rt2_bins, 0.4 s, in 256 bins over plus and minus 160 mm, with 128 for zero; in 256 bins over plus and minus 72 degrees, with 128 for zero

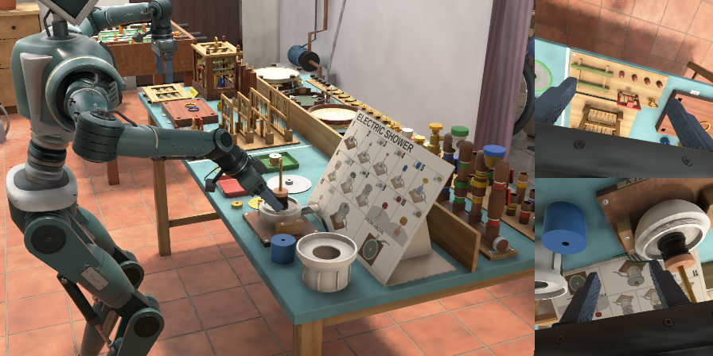R 424 -448 119, 64 -7 -77, 12 99 1, 60. L 360 294 253, 0 0 -100, 0 100 0, 110. Base. Camera -124 -1718 791, 35 84 -41, 92 -39 0

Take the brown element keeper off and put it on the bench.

0 152 177 132 128 128 135 116 128 128 128 128 128 128 0 128 128 128
